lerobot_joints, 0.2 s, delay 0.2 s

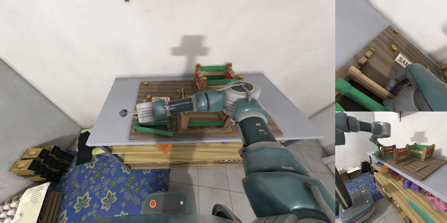R joints 83 17 -102 108 39 -84 98, 509 64 843, 5 -1 -100, 100 0 5, 5, tips 15 35 125, 24 56 126, 6 55 126, -10 40 66, -21 39 60. Torso joints 640. Base. Camera 130 -27 1357, 63 0 -78, -2 -100 -2
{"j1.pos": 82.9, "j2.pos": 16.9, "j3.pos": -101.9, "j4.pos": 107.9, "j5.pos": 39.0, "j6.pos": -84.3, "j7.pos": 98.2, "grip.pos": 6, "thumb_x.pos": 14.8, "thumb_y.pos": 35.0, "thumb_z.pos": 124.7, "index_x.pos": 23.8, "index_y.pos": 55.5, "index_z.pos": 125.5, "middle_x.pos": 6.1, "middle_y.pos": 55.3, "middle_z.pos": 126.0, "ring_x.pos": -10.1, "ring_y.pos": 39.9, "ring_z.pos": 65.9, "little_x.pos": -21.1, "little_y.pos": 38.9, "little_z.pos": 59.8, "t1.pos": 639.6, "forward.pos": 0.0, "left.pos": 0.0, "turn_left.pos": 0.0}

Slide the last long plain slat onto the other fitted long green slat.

{"j1.pos": 84.0, "j2.pos": 17.1, "j3.pos": -100.8, "j4.pos": 108.6, "j5.pos": 40.4, "j6.pos": -85.2, "j7.pos": 97.6, "grip.pos": 0, "thumb_x.pos": 16.7, "thumb_y.pos": 50.7, "thumb_z.pos": 118.7, "index_x.pos": 21.8, "index_y.pos": 47.5, "index_z.pos": 122.3, "middle_x.pos": 6.2, "middle_y.pos": 48.6, "middle_z.pos": 121.6, "ring_x.pos": -10.0, "ring_y.pos": 40.2, "ring_z.pos": 60.9, "little_x.pos": -20.1, "little_y.pos": 38.9, "little_z.pos": 56.5, "t1.pos": 639.7, "forward.pos": 0.0, "left.pos": 0.1, "turn_left.pos": 0.0}
